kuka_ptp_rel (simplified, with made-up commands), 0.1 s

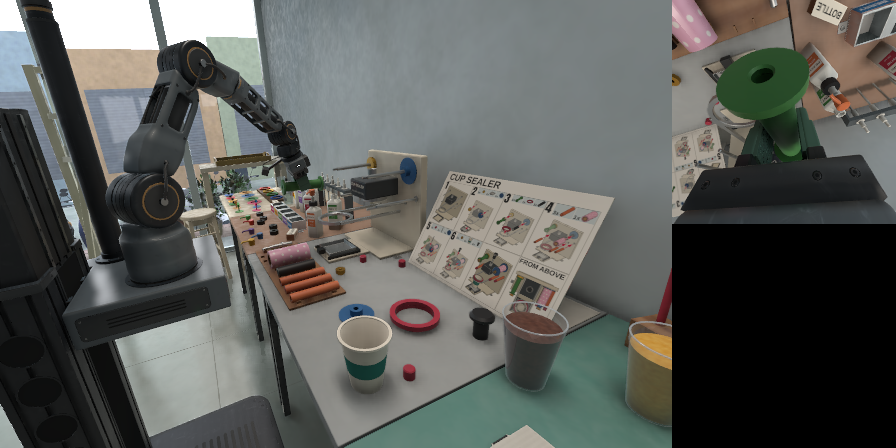R joints -33 25 101 -8 35 -136, 502 271 238, 32 11 -94, 6 99 14, 31. Torso joints 510. Base. Camera 151 -766 452, 39 87 -32, 90 -43 -7

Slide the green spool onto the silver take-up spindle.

PTP_REL {A1 1.04, A2 -0.13, A3 -1.10, A4 2.95, A5 -0.44, A6 -3.77}
GRIP(21.3)
